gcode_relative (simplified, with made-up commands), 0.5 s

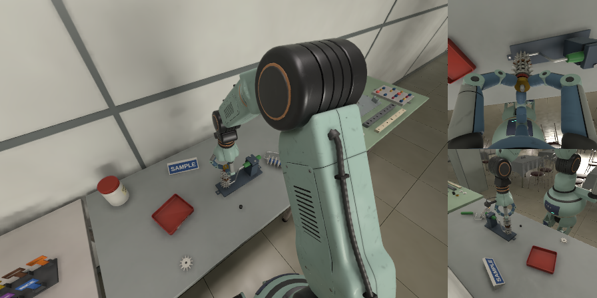R 474 15 151, 0 0 -100, -44 -90 0, 19, tips 0 -18 132, 15 10 132, -16 7 132. Base. Camera 47 182 754, 65 -24 -73, -35 -94 0

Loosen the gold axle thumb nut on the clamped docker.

G91 G1 X0.2 Y0.1 Z-0.6 A0.4 B0.2 C63.8 S4.1
M100 (thumb) 0.0 2.7 -0.9
M100 (index) -4.8 -2.1 -3.7
M100 (middle) 3.3 -1.6 -2.9
